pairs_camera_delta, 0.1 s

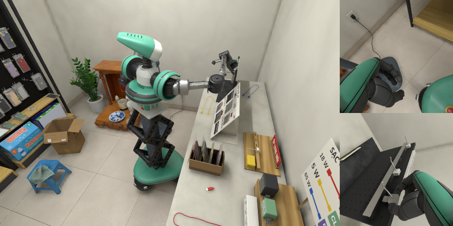R 528 -340 1454, 51 77 39, 35 -60 72, 10, tips 15 30 124, 15 65 125, 7 44 66, -10 42 59, -22 41 53. L -158 53 1956, 2 94 35, -58 29 -76, 17, tips 15 -31 124, 24 -62 125, 6 -62 125, -10 -40 66, -21 -39 60. Base. Camera 1828, -5 -77 -63

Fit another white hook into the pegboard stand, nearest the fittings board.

R: position x=+1 y=+4 z=-1 rotation rx=+2.2 ry=-0.8 rz=+1.2 grip=-10 thumb thumb_x=+1 thumb_y=+4 thumb_z=-1 index index_x=+1 index_y=-5 index_z=-1 middle middle_x=+0 middle_y=+0 middle_z=+1 ring ring_x=+0 ring_y=+0 ring_z=+0 little little_x=+0 little_y=+0 little_z=+0 | L: grip=+1 thumb thumb_x=+0 thumb_y=+0 thumb_z=+0 middle middle_x=+0 middle_y=+1 middle_z=+0 ring ring_x=+0 ring_y=+0 ring_z=+0 little little_x=+0 little_y=+0 little_z=+0 | base forward=+0 left=+0 turn_left=+0.0
